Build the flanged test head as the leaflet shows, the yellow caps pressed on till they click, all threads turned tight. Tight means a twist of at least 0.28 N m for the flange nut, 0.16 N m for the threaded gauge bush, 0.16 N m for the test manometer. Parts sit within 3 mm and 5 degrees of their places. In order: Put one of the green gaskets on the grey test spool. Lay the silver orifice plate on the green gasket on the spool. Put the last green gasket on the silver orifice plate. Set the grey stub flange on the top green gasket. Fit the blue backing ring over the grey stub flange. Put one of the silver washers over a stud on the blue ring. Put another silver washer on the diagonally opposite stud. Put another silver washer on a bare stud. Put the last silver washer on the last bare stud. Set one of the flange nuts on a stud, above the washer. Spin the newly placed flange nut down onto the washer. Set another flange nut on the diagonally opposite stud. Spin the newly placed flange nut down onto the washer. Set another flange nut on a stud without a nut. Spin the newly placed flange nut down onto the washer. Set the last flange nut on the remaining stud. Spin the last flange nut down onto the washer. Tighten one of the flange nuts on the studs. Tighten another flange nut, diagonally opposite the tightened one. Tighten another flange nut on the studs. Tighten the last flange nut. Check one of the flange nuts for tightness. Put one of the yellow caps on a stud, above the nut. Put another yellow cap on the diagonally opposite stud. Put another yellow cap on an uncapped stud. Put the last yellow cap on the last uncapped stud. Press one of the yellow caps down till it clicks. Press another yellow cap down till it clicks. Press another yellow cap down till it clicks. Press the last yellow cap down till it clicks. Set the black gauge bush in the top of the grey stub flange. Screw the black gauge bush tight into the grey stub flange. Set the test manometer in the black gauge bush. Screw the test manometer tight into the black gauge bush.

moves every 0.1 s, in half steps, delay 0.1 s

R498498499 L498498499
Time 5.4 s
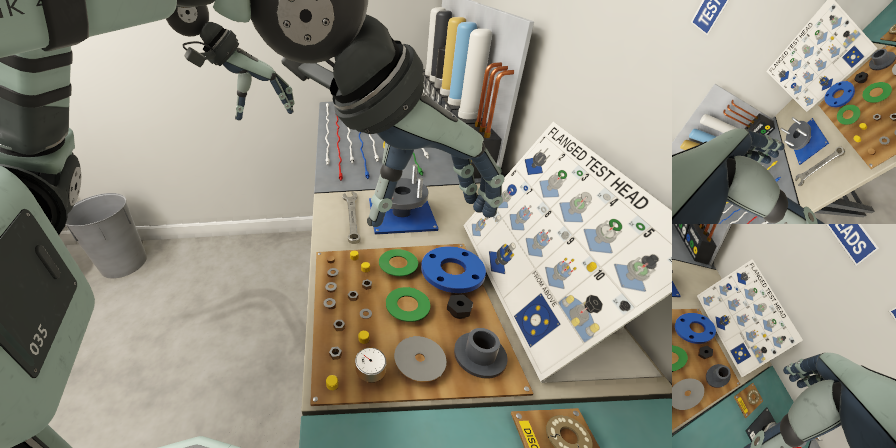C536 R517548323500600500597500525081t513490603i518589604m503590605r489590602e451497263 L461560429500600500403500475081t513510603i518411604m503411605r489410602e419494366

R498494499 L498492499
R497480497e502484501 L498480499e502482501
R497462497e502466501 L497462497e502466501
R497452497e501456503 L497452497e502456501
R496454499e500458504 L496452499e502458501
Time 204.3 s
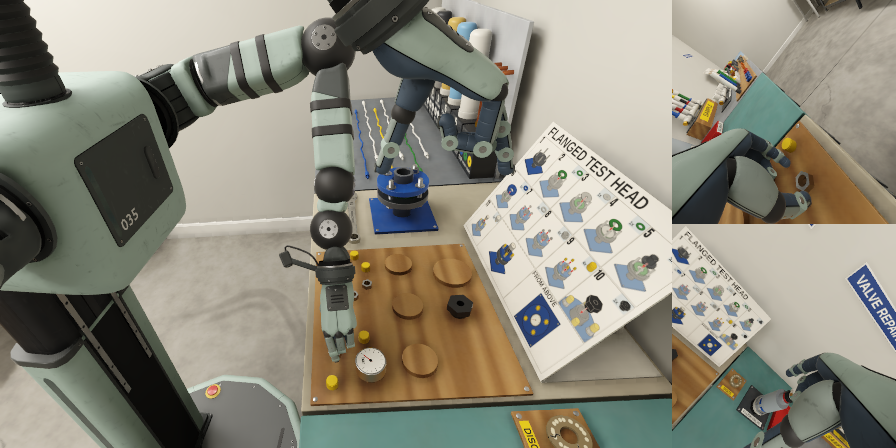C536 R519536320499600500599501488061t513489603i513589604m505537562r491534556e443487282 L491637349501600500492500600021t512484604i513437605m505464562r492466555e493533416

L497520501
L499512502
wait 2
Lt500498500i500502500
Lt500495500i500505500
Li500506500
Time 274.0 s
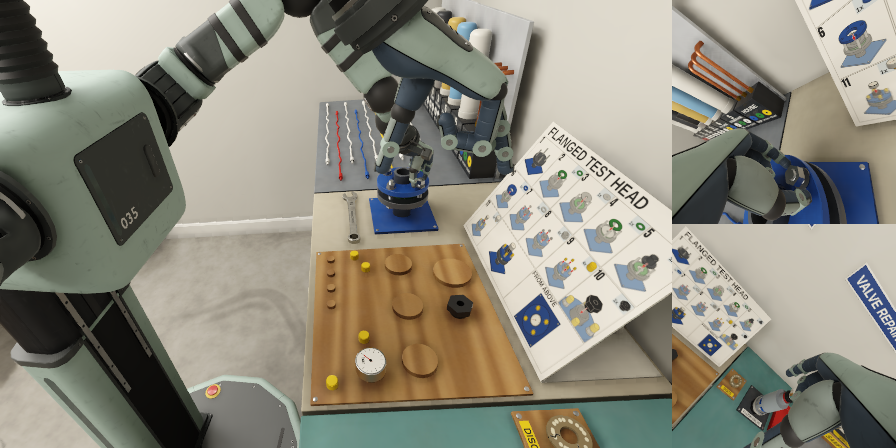C536 R519536321499600500599501488061t513489603i513589604m505537562r491534556e443487282 L543613447500600500431500428019t513482605i513439606m506463560r492466553e482510430

L520496482m500500502r500500502
L520496497
L511498522
L490500535
L474498533
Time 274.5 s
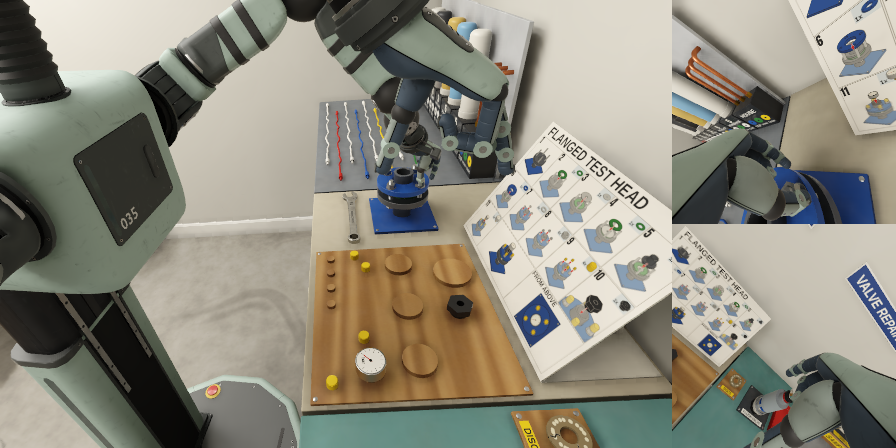C536 R520536320499600500599501488061t513489603i513589604m505537562r491534556e443487282 L547613448500600500431500428021t514484605i513439606m506463562r492466556e483511430

L461498521t497496499
L461498501t497493499
L470500479t499496499
L484498465t500499500
L505498461
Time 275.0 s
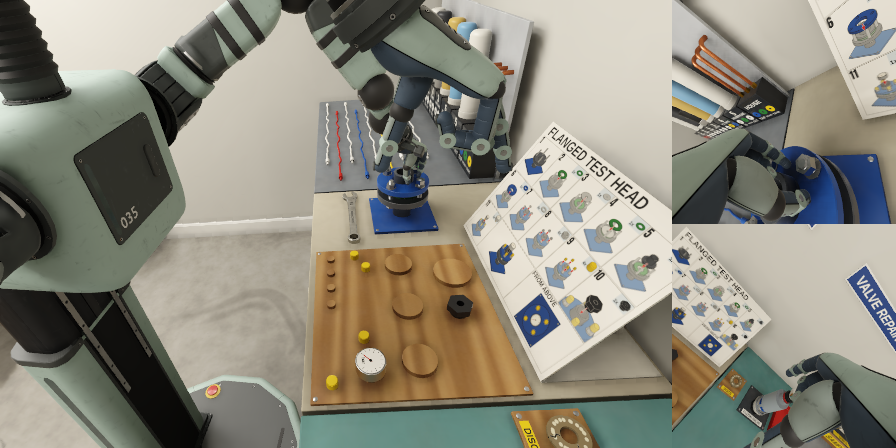C536 R519536321499600500599501488061t513489603i513589604m505537562r491534556e443487282 L539613448501600500431500428017t512481604i513439606m506463562r492466556e481508431

L522498466
L534498479
L538498496i502506499
L527498519
L512498535i500501500
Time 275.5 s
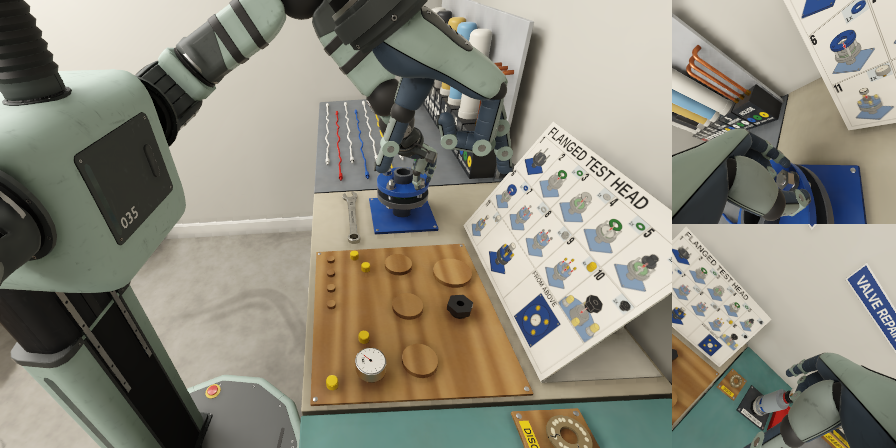C536 R520536321499600500599501488061t513489603i513589604m505537562r491534556e443487282 L546613444500600500431500428018t512482605i513439605m506463562r492466556e484511428

L490498537
L472498532
L460498520t496497499
L457498504t493495499
L469500481t497496499
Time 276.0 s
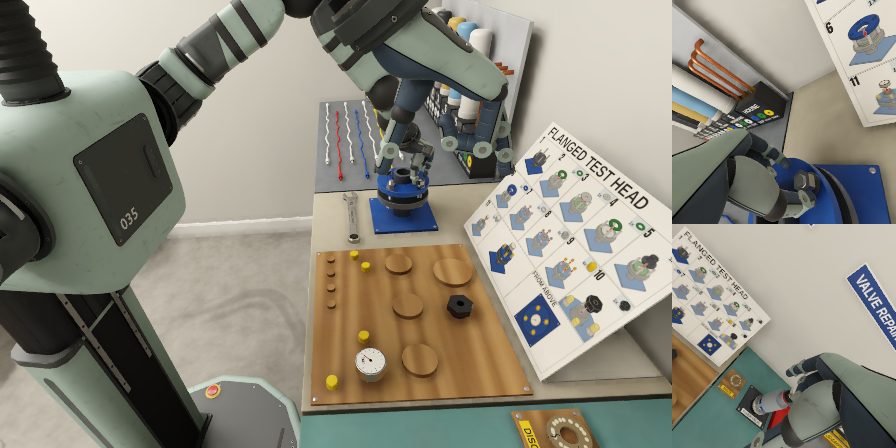C536 R519536320499600500599501488061t513489603i513589604m505537562r491534556e443487282 L541613451500600500431500428019t513483605i513439606m506463562r492466556e481509433

L484500465t500499500
L506498459t501500500
L523498464
L536498480
L538498496i502506499
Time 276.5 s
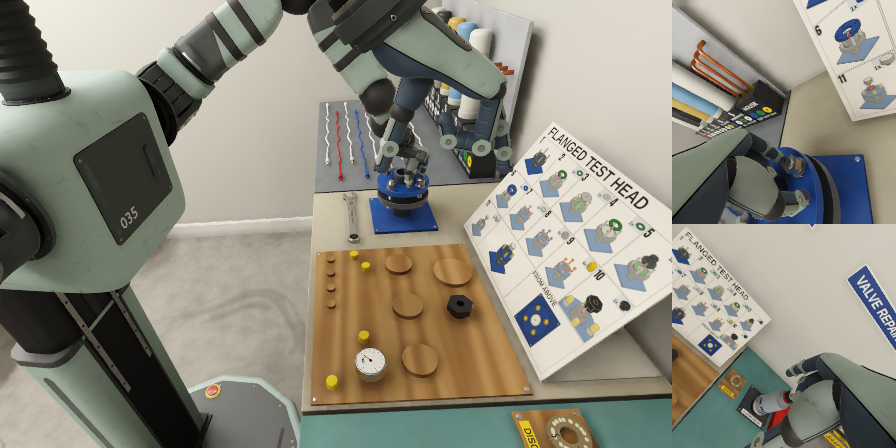C536 R519536321499600500599501489061t513489603i513589604m505537562r491534556e443487282 L542613444500600500431500427020t512482604i511434606m506463562r492466556e483510427

L527498519
L510498534i500501500
L490498537
L474496533
L460498520
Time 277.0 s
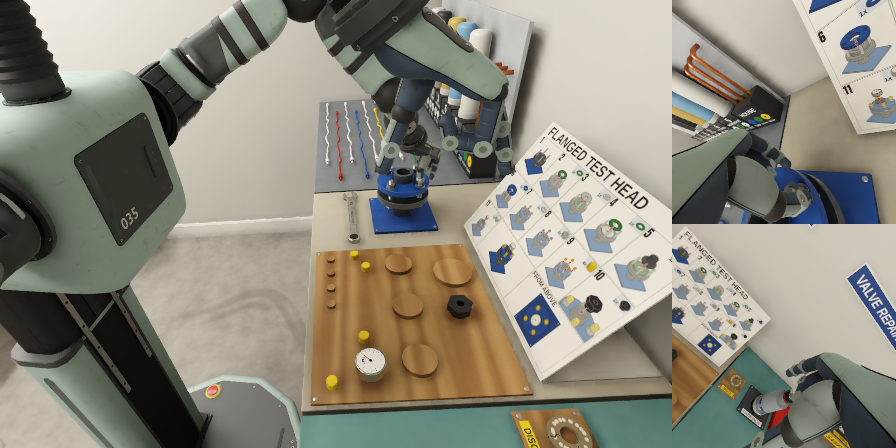C536 R519536320499600500599501488061t513489603i513589604m505537562r491534556e443487282 L546613449501600499431500428022t517486605i513440605m506463562r492466556e482511431

L458498507t494494500
L473498498t497496500
Lt499499500
hold
Lt501501500
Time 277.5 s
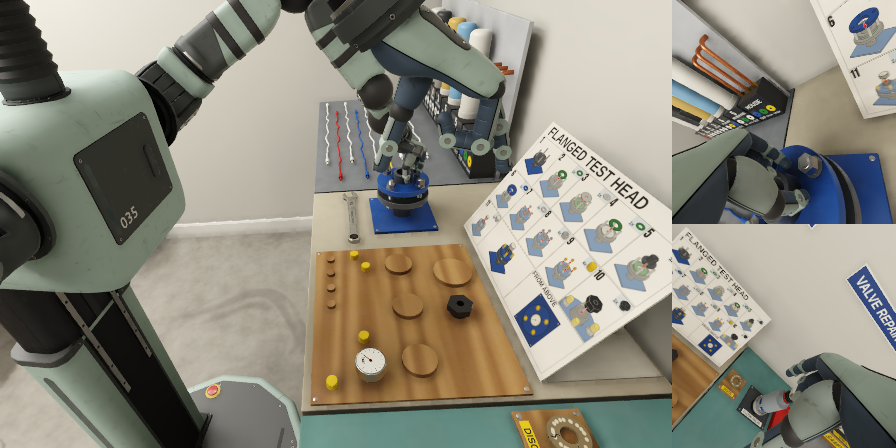C536 R519536321499600500599501488061t513489603i513589604m505537562r491534556e443487282 L539613451501600500431500428017t512481605i513440606m506463562r492466556e480508433

L498498495
L494498483
L494500467
L507500462
L522498466
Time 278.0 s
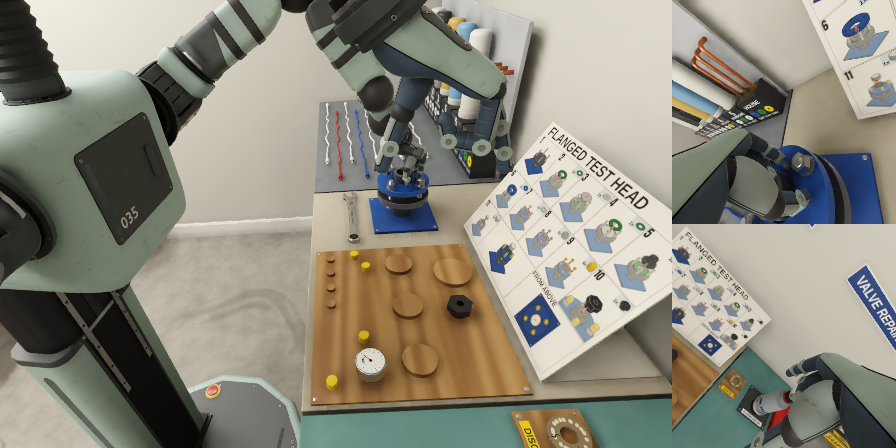C536 R519536321499600500599501488061t513489603i513589604m505537562r491534556e443487282 L539613446500600500431500428018t513482605i512439606m506463562r492466556e482508429

L534496479
L538498496
L527498519i501504499
L512498535i500501500
L490498537
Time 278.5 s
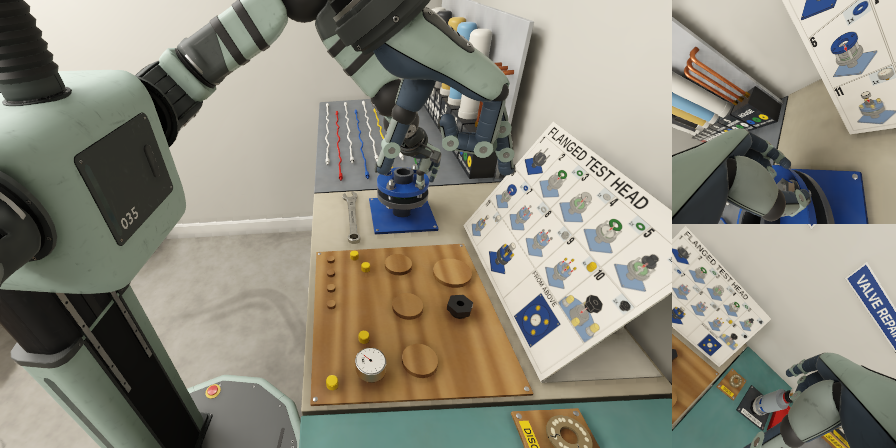C536 R520536320499600500599501488061t513489603i513589604m505537562r491534556e443487282 L547613446500600500431500428018t513482605i513440605m506463562r492466556e484512429

L472498532
L460498520
L457498504t493494499
L469498481
L484500465t499499500
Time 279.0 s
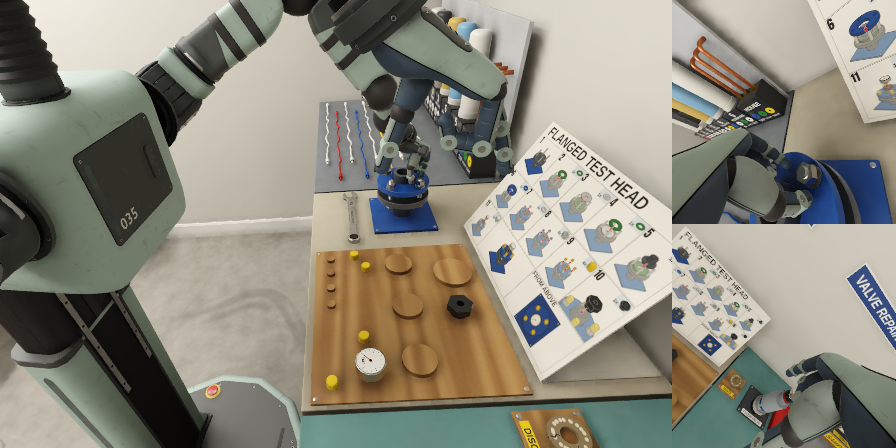C536 R519536321500600500599501488061t513489603i513589604m505537562r491534556e443487282 L540613450500600500431500428018t512482605i512439606m506463562r492466556e481508432

L505500461
L522498466t501501500
L536496480
L538498496
L527498519i501504499
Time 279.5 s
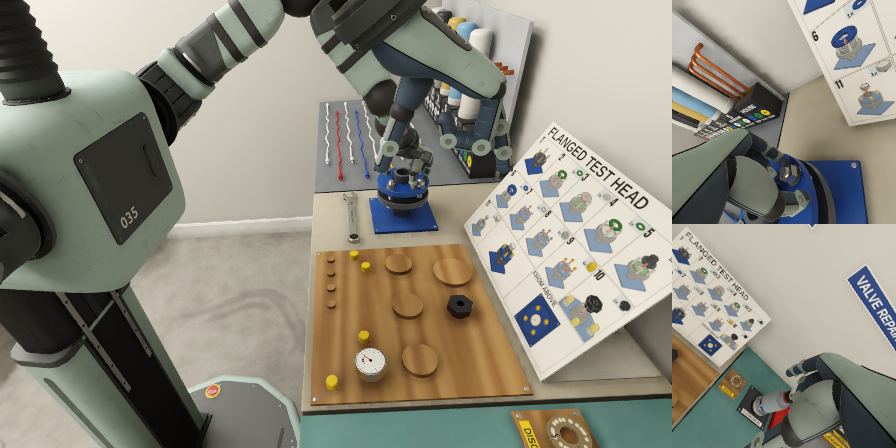C536 R519536321499600500599501488061t513489603i513589604m505537562r491534556e443487282 L544613444500600500431500428019t512482604i512438606m506463562r492466556e484511427

L510498534i500501500
L490498537
L474498533
L460498520t496497500
L457498504t493494500e488488514
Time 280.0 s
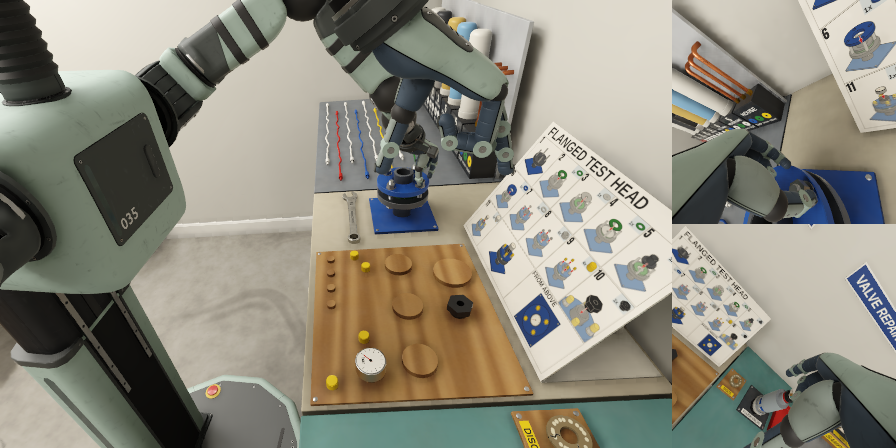C536 R519536320499600500599501488061t513489603i513589604m505537562r491534556e443487282 L544613450500600500431500428023t516487605i512439606m506463562r492466556e482510432

L469500481
L484500464t499499500
L506498459t501500500
L522498466
L536498480
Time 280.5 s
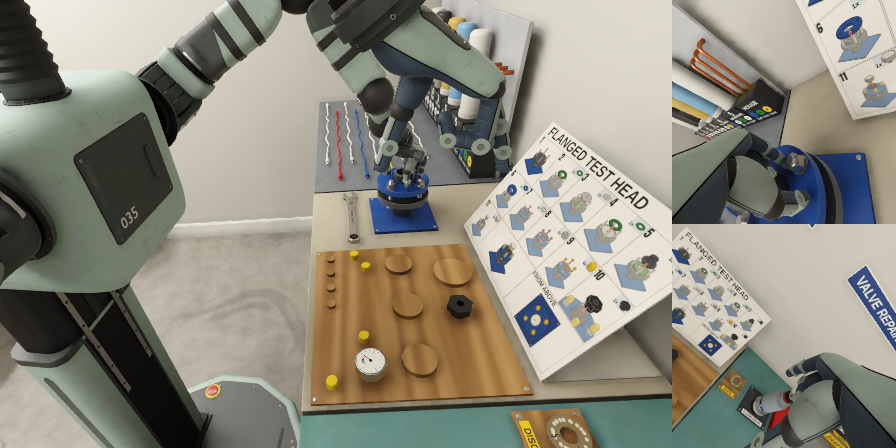C536 R519536321499600500599501489061t513489603i513589604m505537562r491534556e443487282 L540614445500600501431501427020t512482605i511436606m506463562r492466556e482509429

L538498496i502505499
L527498519i501504499
L510498534i500501500
L489498539
L472496532
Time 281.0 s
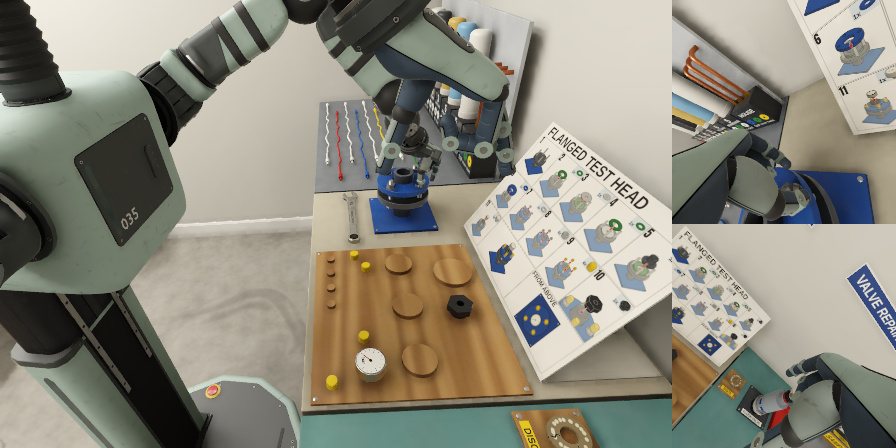C536 R519536320499600500599501488061t513489603i513589604m505537562r491534556e443487282 L547614448500600500431500428019t514483605i513440605m506463562r492466556e483512430

L460498520t496497499
L457498504t493494499
L470500479
L484500465t499499500
L506498459t501500500
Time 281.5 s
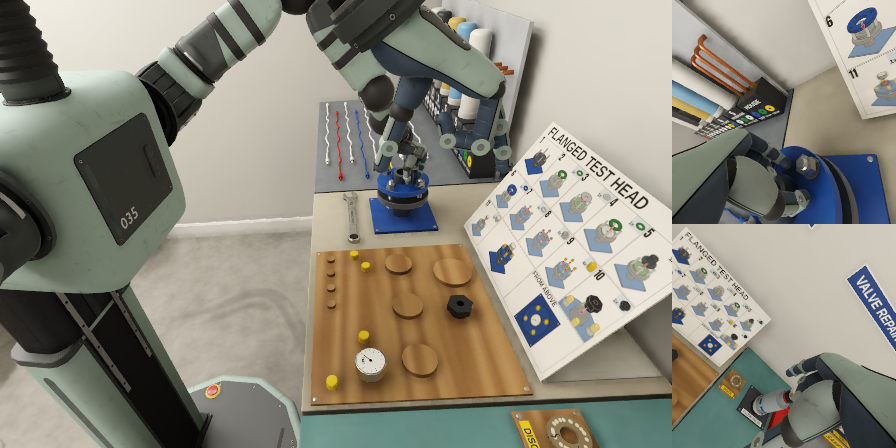C536 R519536321500600500599501488061t513489603i513589604m505537562r491534556e443487282 L539614449501600500431500428017t512481604i512440606m506463562r492466556e481508431

L522498466t501501500
L536498480
L538498496
L527498519i501504499
L510498534i500501499
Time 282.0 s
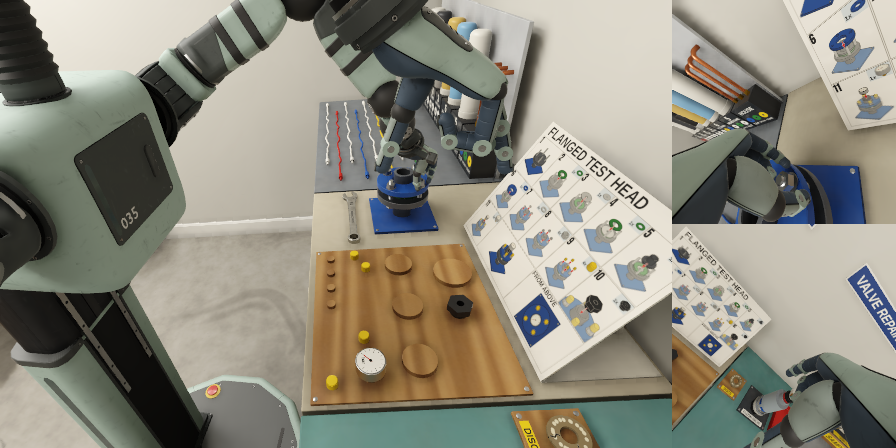C536 R520536320499600500599501488061t513489603i513589604m505537562r491534556e443487282 L546614444500600500431500428018t512482604i512439606m506463562r492466556e484512428

L490498537
L472496532i500499500
L460498520t496497500
L458498509t493494499
L473498498
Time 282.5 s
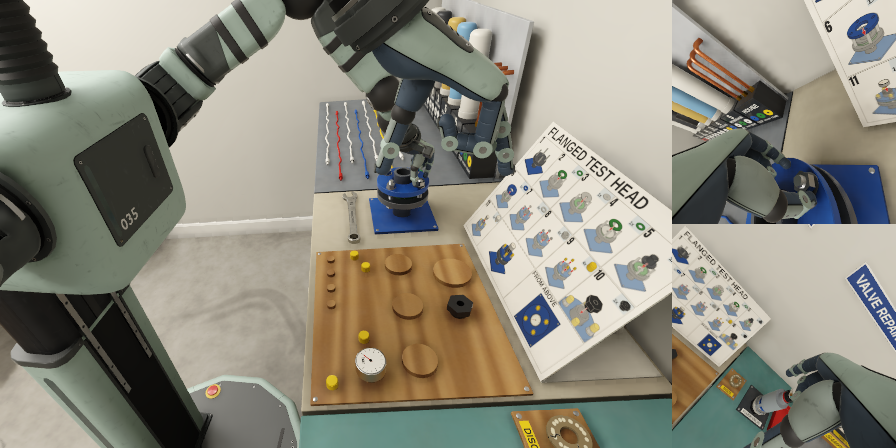C536 R519536320499600500599501488061t513489603i513589604m505537562r491534556e443487282 L542614451500600500431500428020t513484605i513439605m506463562r492466556e481509433

Lt500499500
hold
hold
L495500481
L493500465
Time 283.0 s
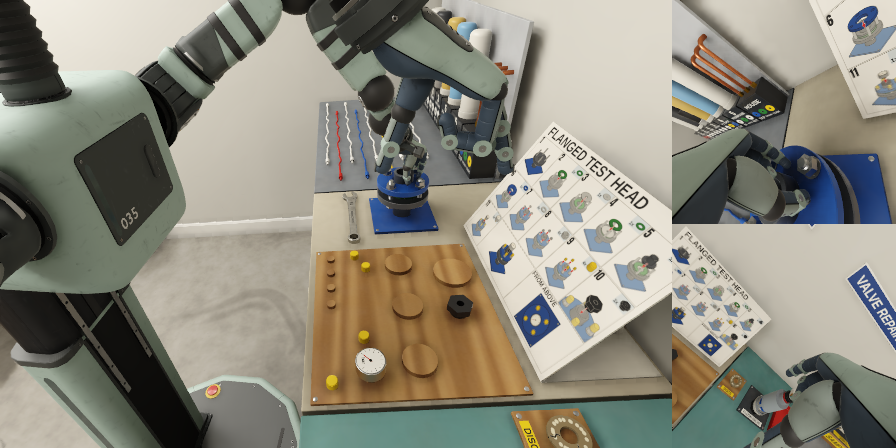C536 R520536321499600500599501488061t513489603i513589604m505537562r491534556e443487282 L540614450500600500431500428018t512482605i513439605m506463562r492466556e481509432

L503498460
L520498467
L536498480
L539498494i502506500
L527498517
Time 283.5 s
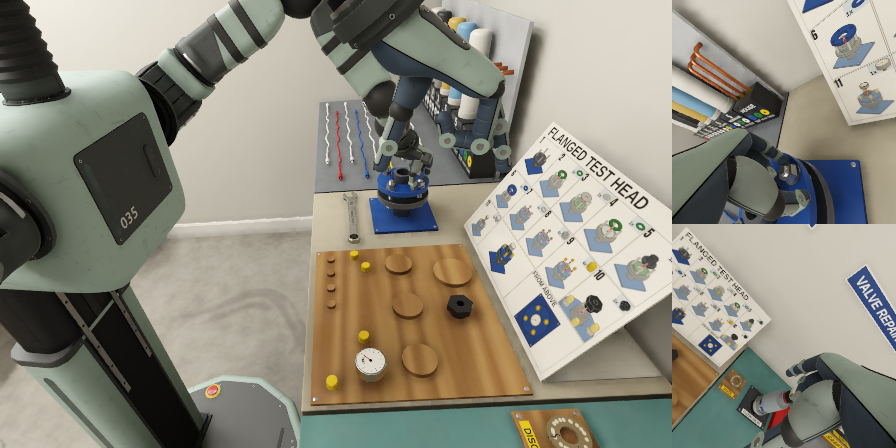C536 R519536321499600500599501488061t513489603i513589604m505537562r491534556e443487282 L544614444500600500431500428019t512482605i512438605m506463562r492466556e484511427

L510498534i500501500
L489498539
L474498533
L461498521
L457498504t494494499
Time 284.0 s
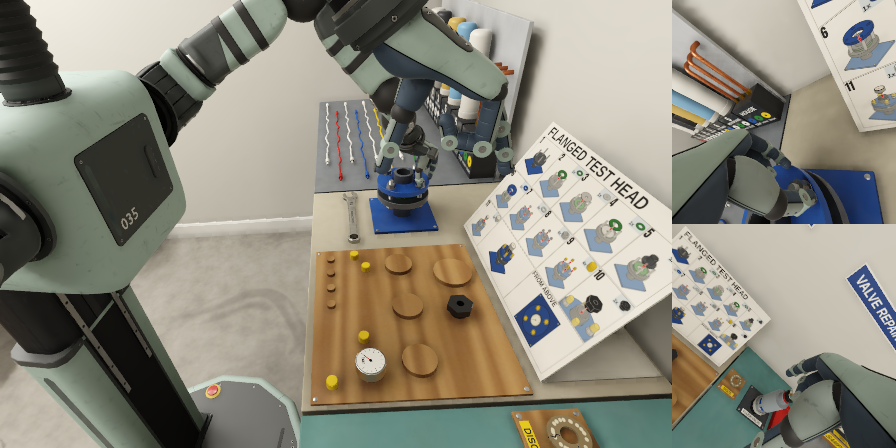C536 R519536320499600500599501488061t513489603i513589604m505537562r491534556e443487282 L544614450500600500431500428023t516487605i513440605m506463562r492466556e482510432

L470498479t497496499
L484500465t499499500
L505498461
L522498466t501501500
L536498480
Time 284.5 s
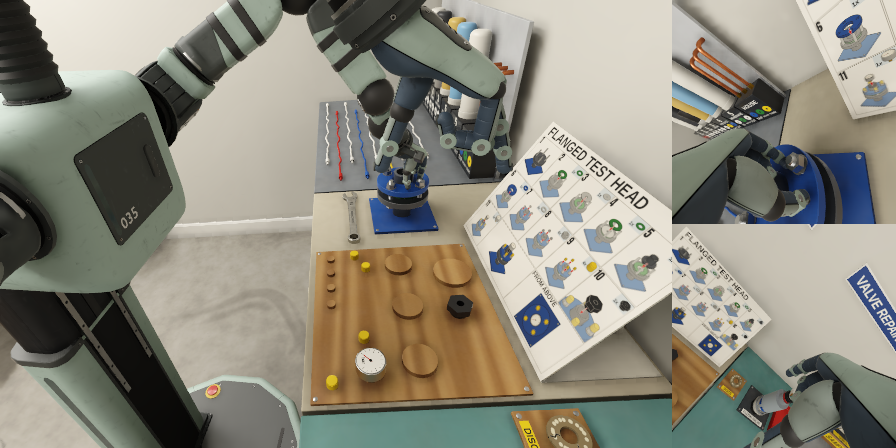C536 R519536321499600500599501488061t513489603i513589604m505537562r491534556e443487282 L540614445500600501431501427020t512482605i511436605m506463562r492466556e482509428

L538500496i502506500
L525498519
L510498534i500501500
L490498537
L474498533
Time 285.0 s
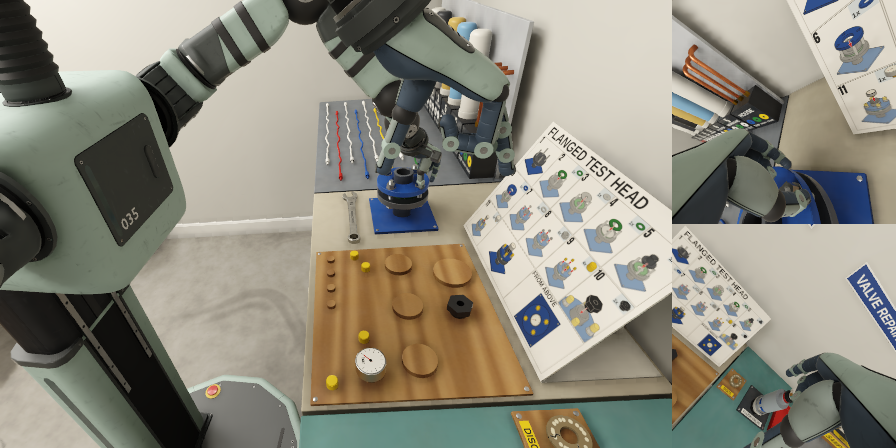C536 R519536320499600500599501488061t513489603i513589604m505537562r491534556e443487282 L547614448500600500431500428019t514484605i513440605m506463562r492466556e483512430

L461498521t496497500
L457498504t493494500
L470498479
L484500465t499499500
L505498461t501500500
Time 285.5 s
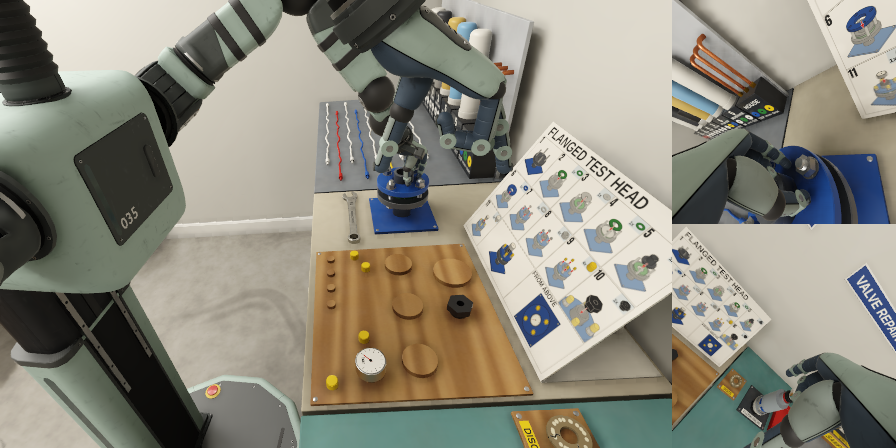C536 R519536321500600500599501488061t513489603i513589604m505537562r491534556e443487282 L539614448501600500431500428017t512481605i513440605m506463562r492466556e481509431

L520498465
L534498479
L538500496
L527498519i501504500
L512498535i500501500
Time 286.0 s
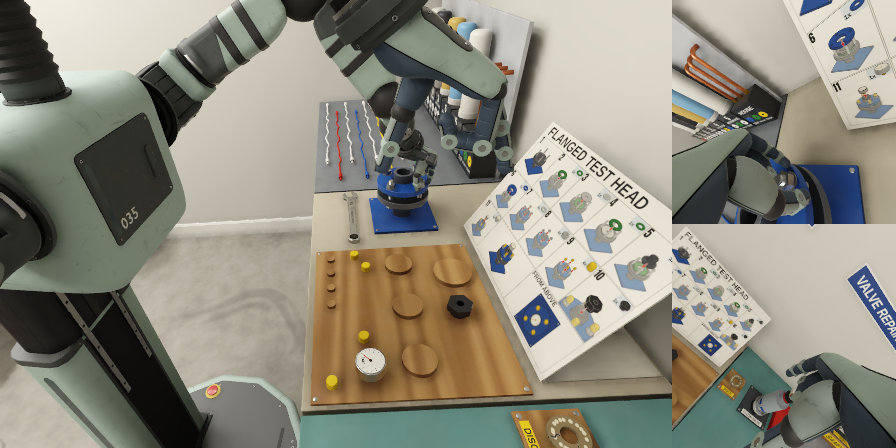C536 R520536320499600500599501488061t513489603i513589604m505537562r491534556e443487282 L546614444500600500431500428018t513481605i513439605m506463562r492466556e484512428

L490498537
L472498532
L460498520
L457498504t493495499
L469498481t496496499
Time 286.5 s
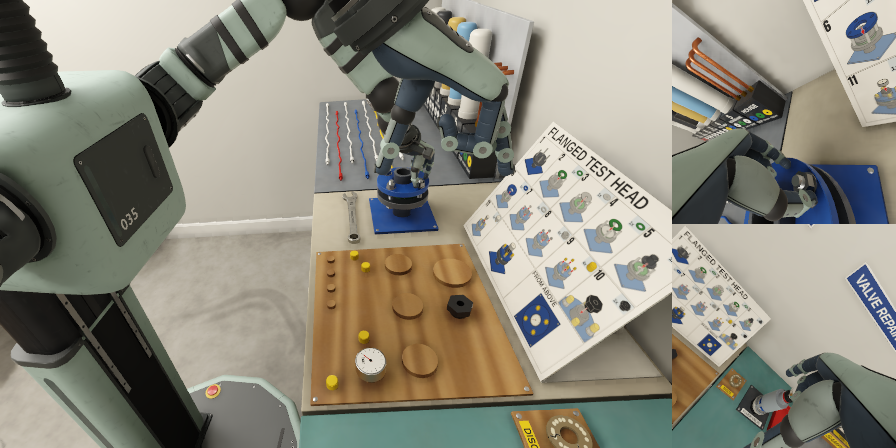C536 R519536320499600500599501488061t513489603i513589604m505537562r491534556e443487282 L542614451500600500431500428020t514484605i513440605m506463562r492466556e481510432

L484500465t499499500
L506498459
L522498466
L536498480
L538498496
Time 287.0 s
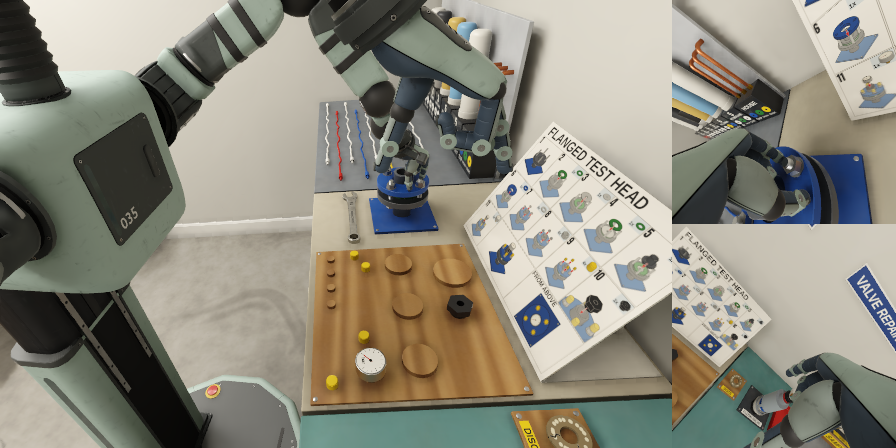C536 R519536321499600500599501489061t513489603i513589604m505537562r491534556e443487282 L542614444501600500431500428020t512482605i511435606m506463562r492466556e483510427

L527496519i501504500
L510498534i500501500
L490498537
L472498532
L460498520t496497499
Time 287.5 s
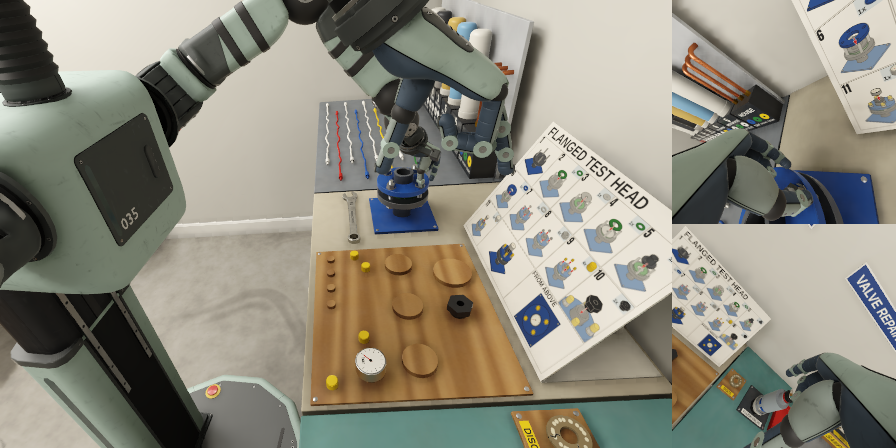C536 R519536320499600500599501488061t513489603i513589604m505537562r491534556e443487282 L546614449501600499431500428022t517486605i513440606m506463562r492466556e483511431

L458498507e489490517
L475498499
hold
hold
hold
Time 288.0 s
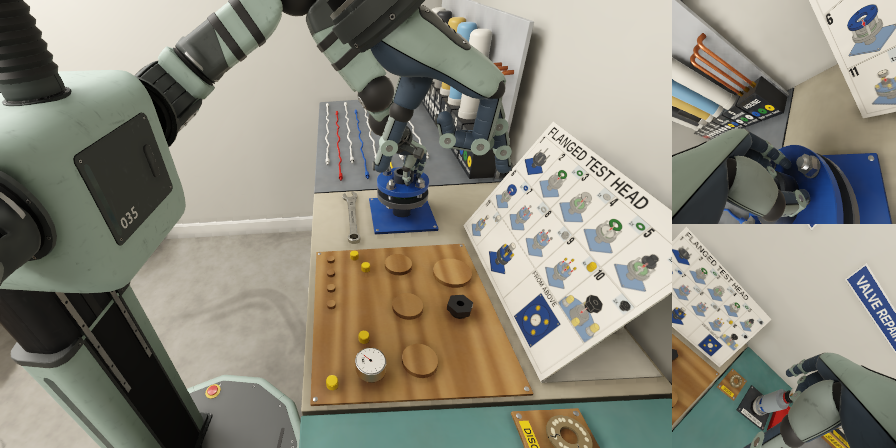C536 R519536321499600500599501488061t513489603i513589604m505537562r491534556e443487282 L540614451500600500431500428018t512481604i512440606m506463562r492466556e481509433

hold
L496498499t500501500
L494498489
L491498473
L498498462
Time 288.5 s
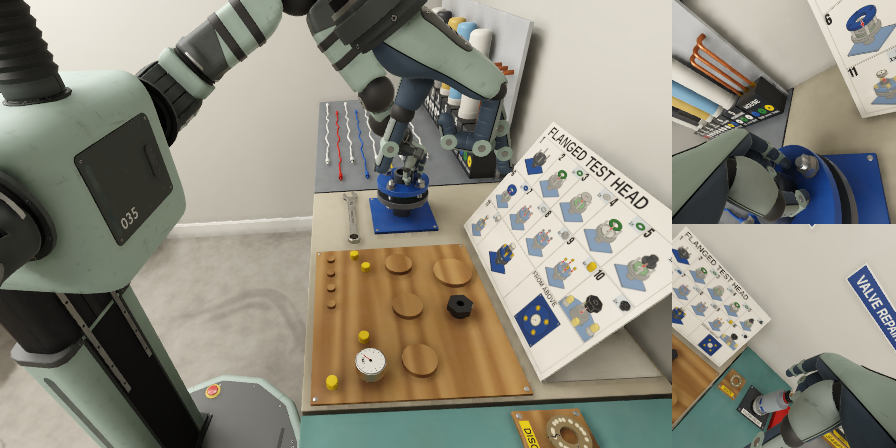C536 R519536321499600500599501488061t513489603i513589604m505537562r491534556e443487282 L539614449500600500431500428018t512482604i512440606m506463562r492466556e481509432

L512498464
L527498474
L540498486
L534500507i502506499
L519498527
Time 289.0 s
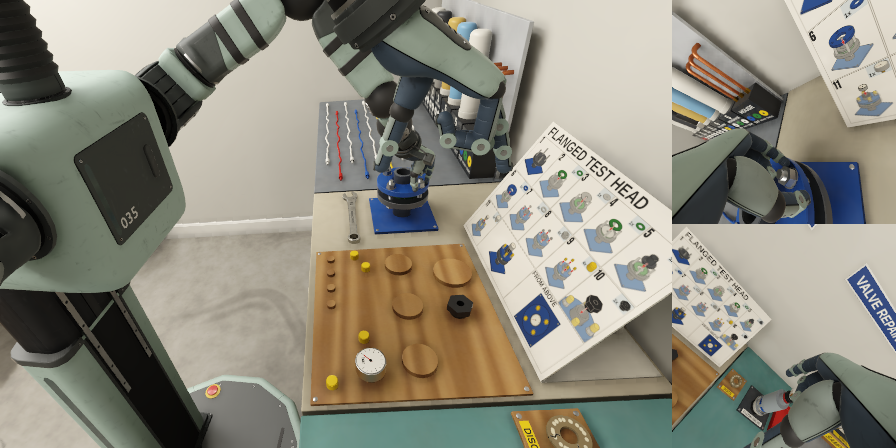C536 R519536321499600500599501488061t513489603i513589604m505537562r491534556e443487282 L545614444500600500431500428019t512482604i512438606m506463562r492466556e484512428

L500496537i500501500
L481496538
L465498527t499498500
L456498513t495495500
L466498499t496494500
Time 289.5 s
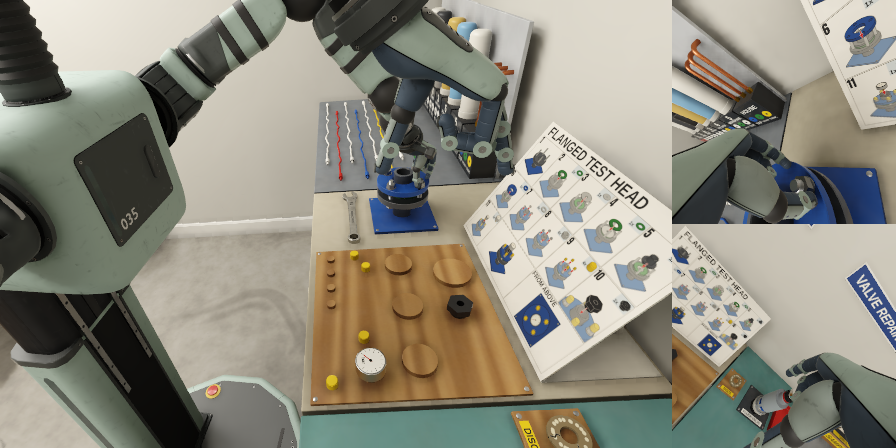C536 R519536320499600500599501488061t513489603i513589604m505537562r491534556e443487282 L543614451500600500431500428021t514485605i513440605m506463562r492466556e481510433

L482500497t499498500
hold
L499498497
hold
hold
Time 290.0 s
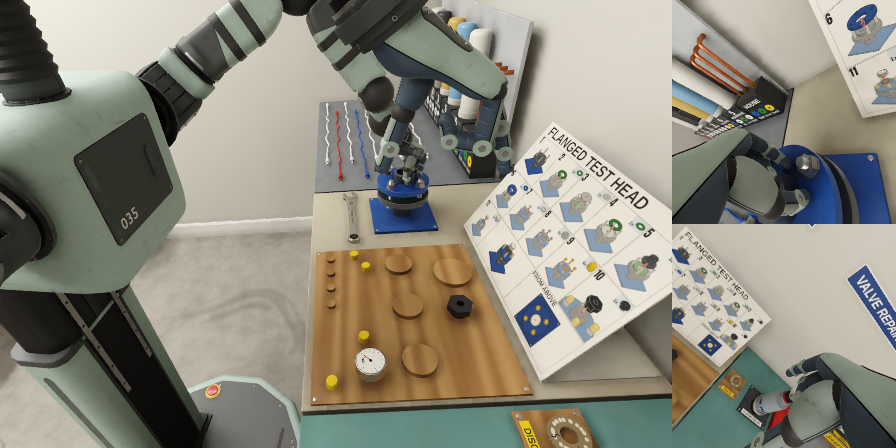C536 R520536321499600500599501488061t513489603i513589604m505537562r491534556e443487282 L540614450500600500431500428017t512481605i513440605m506463562r492466556e481509433

L494498483
L492498467
L505498461
L522498466
L537498478
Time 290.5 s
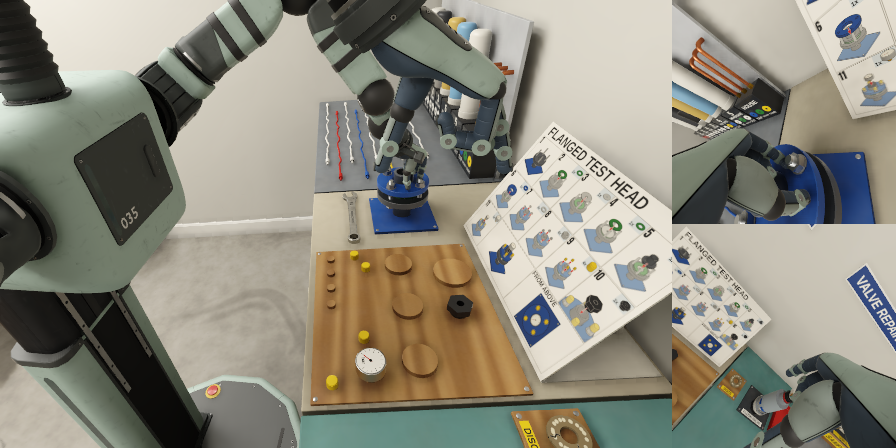C536 R519536321500600500599501488061t513489603i513589604m505537562r491534556e443487282 L540614445500600501431501427019t512482605i511436606m506463562r492466556e482510429

L539498494
L527498519
L510498534
L489498539
L472496532
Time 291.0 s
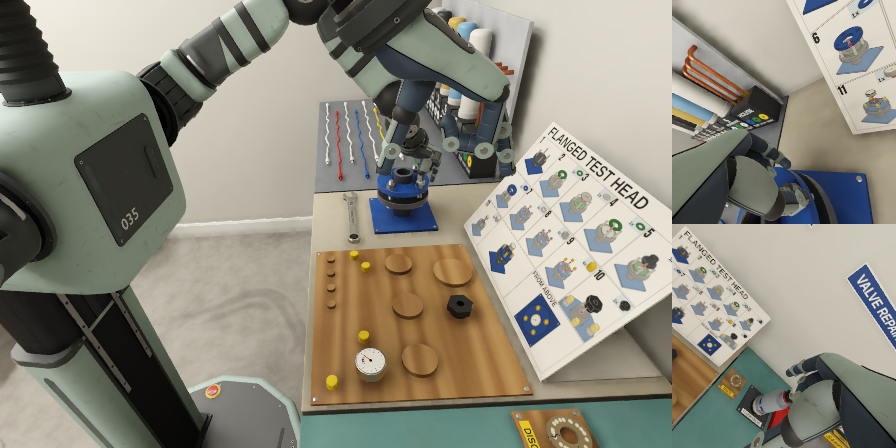C536 R519536320499600500599501488061t513489603i513589604m505537562r491534556e443487282 L547614448500600500431500428020t514483605i512440606m506463562r492466556e483512430

L460498520
L458498507t494494499
L473498498t498496499
Lt500499500
hold
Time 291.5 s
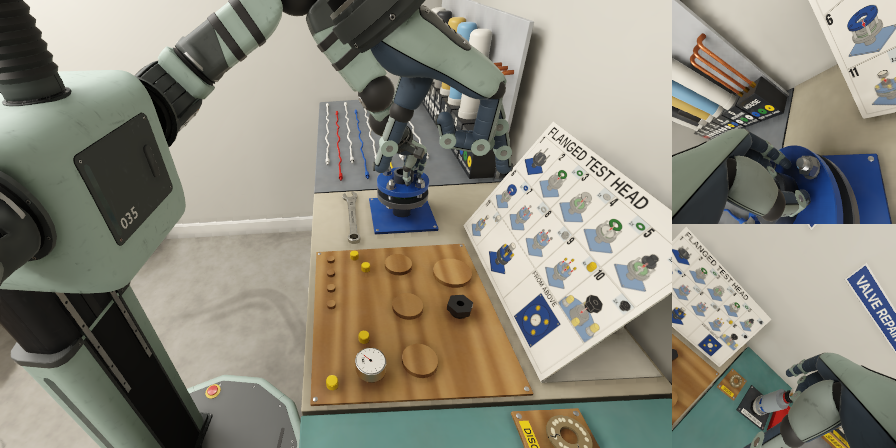C536 R519536321499600500599501488061t513489603i513589604m505537562r491534556e443487282 L539614451501600500431500428017t512481604i512440606m506463562r492466556e481509433

hold
L498484499
L498466499t500501500i500499500
L500456494500494500500t500502500i500498500
L504458489500486500500
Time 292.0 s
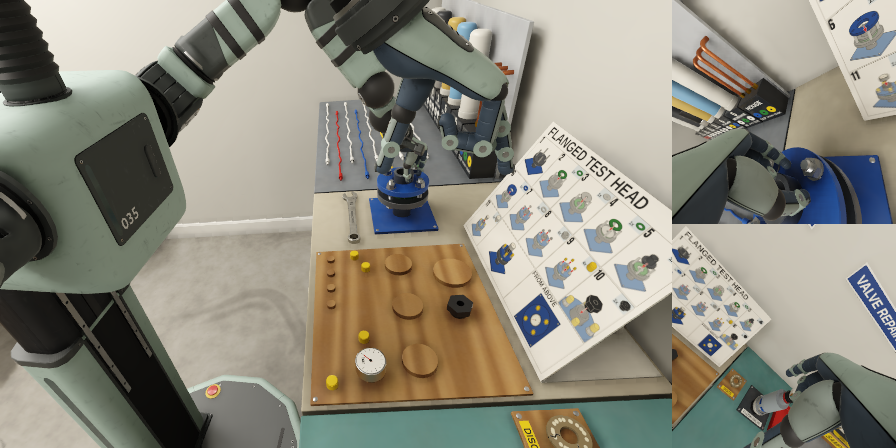C536 R519536321499600500599501488061t513489603i513589604m505537562r491534556e443487282 L540610451500600500431500427018t512482605i513439606m506463562r492466556e479506433

L511474483500478500500
L516492481500476500500
L512506487500480500500
L502510494500486500500
L496506499
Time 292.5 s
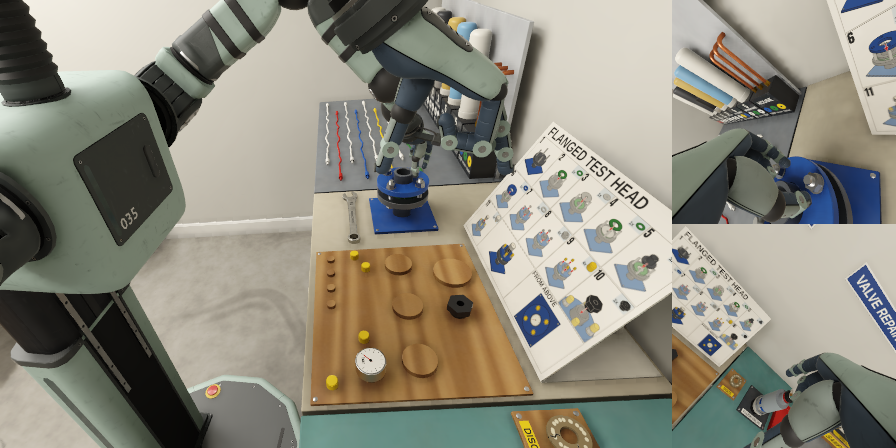C536 R520536320499600500599501488061t513489603i513589604m505537562r491534556e443487282 L543606447500600500445500416021t512483605i512438606m506463562r492466556e482507427

L496500499500498500500
L498498499
hold
L498502499
L500514500
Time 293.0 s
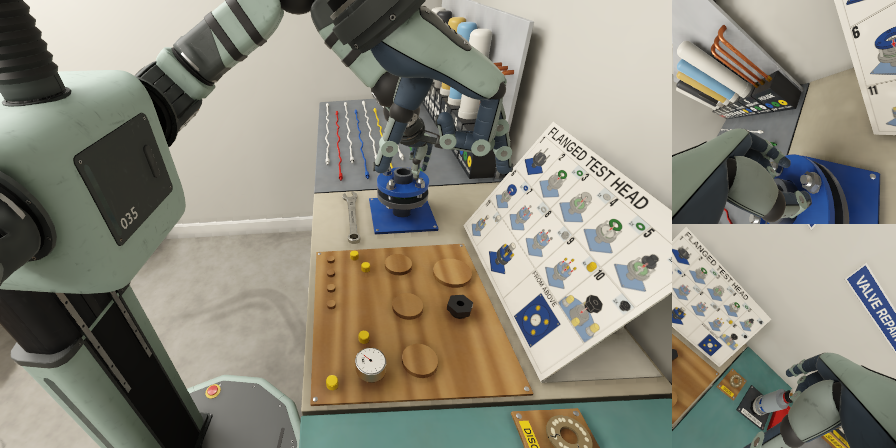C536 R519536321499600500599501488061t513489603i513589604m505537562r491534556e443487282 L543607447500600500447500415021t512484605i512438606m506463562r492466556e482508426

L500528500
L500532500
L498528499
L498516499
hold
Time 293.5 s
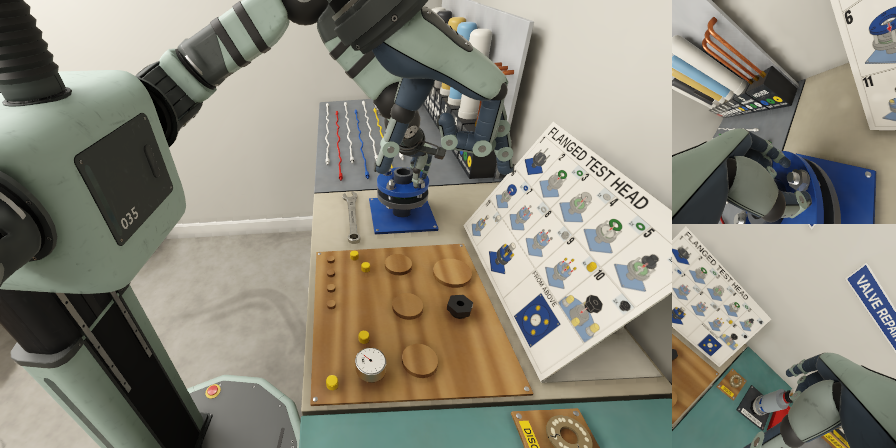C536 R519536321499600500599501488061t513489603i513589604m505537562r491534556e443487282 L543614447500600500447500415021t512484605i512438606m506463562r492466556e485513426

hold
Lt500497500i500503500
Lt500494500i500506500
hold
Lt500494500i500506500
